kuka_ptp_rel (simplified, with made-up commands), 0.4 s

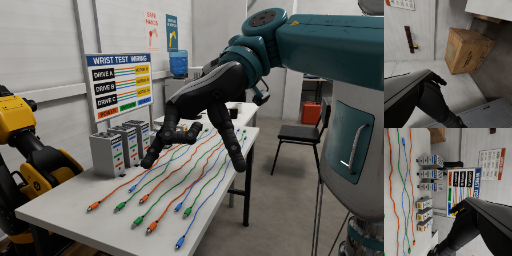R joints 110 60 -92 110 45 -97 27, 519 -421 397, 0 -71 -71, 100 0 0, 72, tips 15 -12 123, 16 106 124, 6 44 74. L joints 110 60 -92 109 45 -97 26, 520 419 398, 0 71 -71, -100 0 0, 72, tips 15 12 123, 16 -106 124, 6 -44 74. Torso joints 377. Base. Camera 488 698 530, 11 -95 -30, -99 -11 -2

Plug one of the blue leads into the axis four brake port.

R: PTP_REL {A1 -6.04, A2 0.90, A3 9.95, A4 1.99, A5 -2.44, A6 -3.87, A7 -2.97}
L: PTP_REL {A1 -5.70, A2 0.98, A3 9.32, A4 2.20, A5 -2.61, A6 -3.55, A7 -2.35}
SET_torso({t1 -38.9})
